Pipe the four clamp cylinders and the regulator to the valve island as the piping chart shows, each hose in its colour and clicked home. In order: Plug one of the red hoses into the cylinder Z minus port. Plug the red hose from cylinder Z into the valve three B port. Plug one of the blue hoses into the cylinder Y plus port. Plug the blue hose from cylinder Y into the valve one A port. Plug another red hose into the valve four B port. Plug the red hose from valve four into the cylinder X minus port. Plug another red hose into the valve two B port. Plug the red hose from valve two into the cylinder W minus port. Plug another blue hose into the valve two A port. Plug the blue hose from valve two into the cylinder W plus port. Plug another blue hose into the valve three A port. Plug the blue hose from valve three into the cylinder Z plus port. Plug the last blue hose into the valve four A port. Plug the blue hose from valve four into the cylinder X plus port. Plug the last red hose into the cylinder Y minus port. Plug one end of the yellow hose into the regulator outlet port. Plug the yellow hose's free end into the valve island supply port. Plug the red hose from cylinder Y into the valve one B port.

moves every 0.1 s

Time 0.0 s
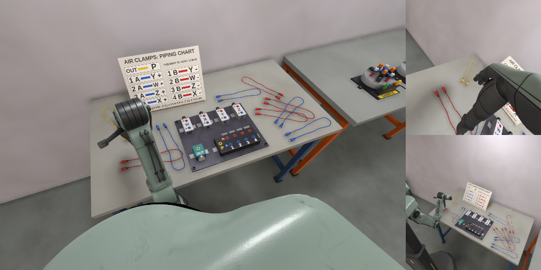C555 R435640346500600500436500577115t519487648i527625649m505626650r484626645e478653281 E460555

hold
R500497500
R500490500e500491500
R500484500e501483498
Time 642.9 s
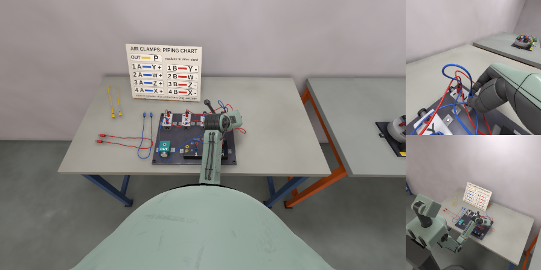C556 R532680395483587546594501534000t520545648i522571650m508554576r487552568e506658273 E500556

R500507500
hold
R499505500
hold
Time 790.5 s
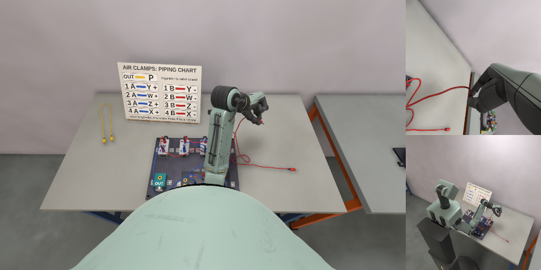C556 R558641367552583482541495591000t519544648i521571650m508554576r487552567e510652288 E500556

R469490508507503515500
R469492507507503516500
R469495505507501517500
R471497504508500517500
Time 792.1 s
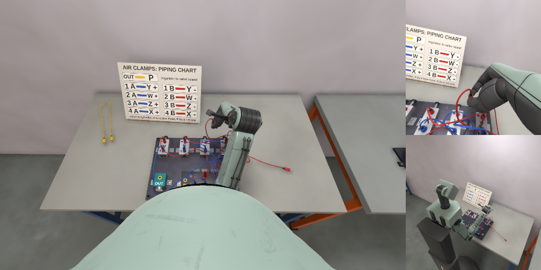C556 R516651368459591510526501597000t519544648i521571650m508554576r487552567e513658272 E500556

R502515496500495506500t505520493i503481493
R502513496500496505500
R502509497499497503500
R501506498499498502500
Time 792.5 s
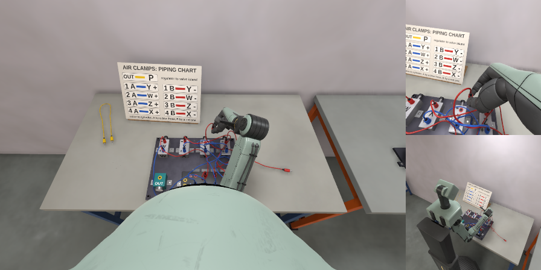C556 R516656366452587506520503598000t519544648i521571650m508554576r487552567e514659269 E500556

Rt504517494i503484494
Rt503511497i501490497m500500499
Rt503509497i501492497
hold
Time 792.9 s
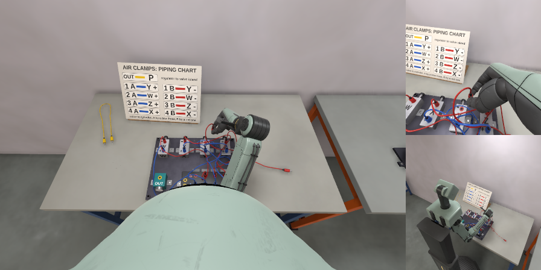C556 R516657366451587505518504598000t519544649i521571650m508554575r487552567e514659268 E500556

hold
R498504500
R496508500501500500500
R492513499502500501500
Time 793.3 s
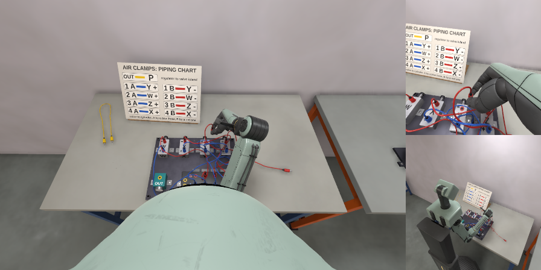C556 R515659366451587506518504598000t520544648i521572650m509554575r487552567e513659267 E500556

R489518498503500501500
R488520498503500501500
R489520497503500501500
R491519498502500501500
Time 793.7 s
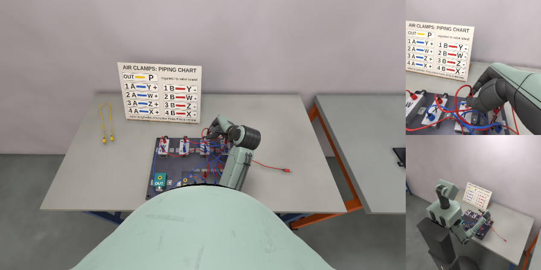C556 R510668365449586509518500598000t521544648i521572650m509554575r487552567e509661259 E500556

R493517499502500501500
R496514499t501509498m500500501
R498513499
R500512500t500509497i502490497
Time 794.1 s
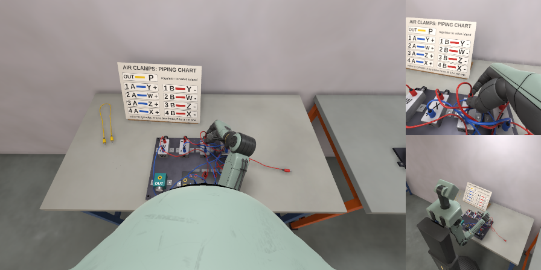C556 R508674365449585510518499598000t520544649i521572650m509554576r487552567e507662255 E500556

R500511501
R500508503
R500505506
R500503509
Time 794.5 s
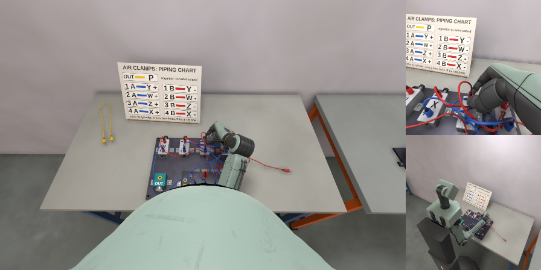C556 R508678366449585510518499598000t520544648i522572650m509554576r487552567e507662255 E500556

R499501511
R499499512
R500500512
R500500512
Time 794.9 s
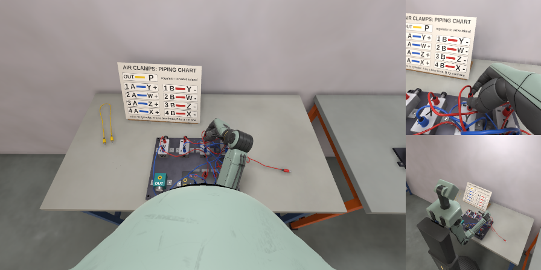C556 R508678371449585510518499598000t519544648i522572650m509554576r487552567e509661259 E500556

R499499510t501508498
R499496506
R500493502
R501492498
